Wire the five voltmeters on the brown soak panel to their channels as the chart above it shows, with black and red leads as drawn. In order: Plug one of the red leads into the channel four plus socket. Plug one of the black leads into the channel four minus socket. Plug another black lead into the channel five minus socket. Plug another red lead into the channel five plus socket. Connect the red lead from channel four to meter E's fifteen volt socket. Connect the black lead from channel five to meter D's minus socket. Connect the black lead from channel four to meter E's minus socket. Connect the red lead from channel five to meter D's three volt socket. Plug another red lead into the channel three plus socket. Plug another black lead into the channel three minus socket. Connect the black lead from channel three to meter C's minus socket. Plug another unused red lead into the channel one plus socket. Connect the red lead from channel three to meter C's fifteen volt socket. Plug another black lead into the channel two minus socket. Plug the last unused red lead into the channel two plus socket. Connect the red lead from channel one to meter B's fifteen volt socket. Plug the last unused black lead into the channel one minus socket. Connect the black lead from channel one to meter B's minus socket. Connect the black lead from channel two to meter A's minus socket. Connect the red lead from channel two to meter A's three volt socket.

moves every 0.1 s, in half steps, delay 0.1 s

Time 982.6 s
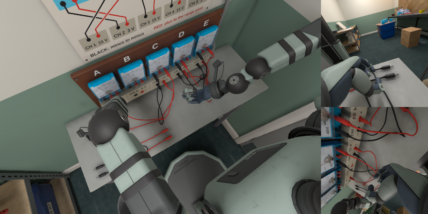C568 R521647324400505497505600505012t514523590i514557591m505536562r492534555e620579343 L440680266455581463436500577012t514477591i515444592m506463563r492466556e470591275

L501498494
hold
hold
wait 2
R500498496
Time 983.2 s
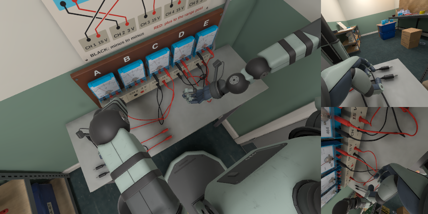C568 R521647324400505497505600505012t514523590i514557591m505536562r492534555e620579343 L440680265455581462436500577012t514477591i515444592m506463563r492466556e470593275

hold
hold
hold
L484522482500506500500
L470542467500510500500
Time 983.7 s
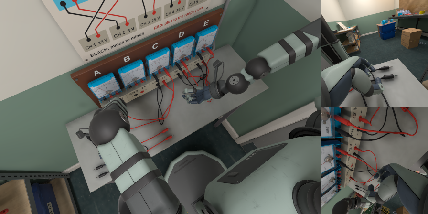C568 R521647324400505497505600505012t514523590i514557591m505536562r492534555e620578344 L440680265455581463436500577012t514477591i515444592m506463563r492466556e470593275

L472546470
L483534485
L494524494
L499514498
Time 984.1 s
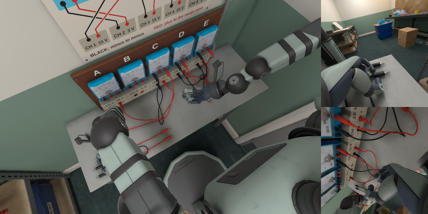C568 R520647324400505497505600505012t514523590i514557591m505536562r492534555e620578344 L434689261454581464439500579012t514477591i515444592m506463563r492466555e469600274

L501510497
hold
L499510498
hold
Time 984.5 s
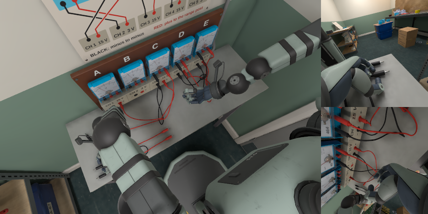C568 R521647324400505497505600505012t514523590i514557591m505536562r492534555e620578344 L434689261454581464439500579012t514477591i515444592m506463563r491466555e469601274

hold
L497506495
Lt500498500i500502500
L497506495t500495500i500505500
